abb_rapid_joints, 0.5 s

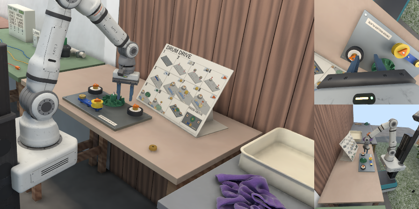R joints 14 9 124 0 46 -42, 448 -95 87, 1 0 -100, -47 88 0, 44. Torso joints 393. Camera -731 -1004 706, 78 49 -39, 56 -82 11
MoveAbsJ [13.8,9.4,124.0,0.1,46.1,-42.0], vmax, fine, tool0;
g_MoveTo 43.5;
Set_torso [392.8];

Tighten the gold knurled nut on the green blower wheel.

MoveAbsJ [31.5,9.7,126.3,-0.3,43.9,-80.8], vmax, fine, tool0;
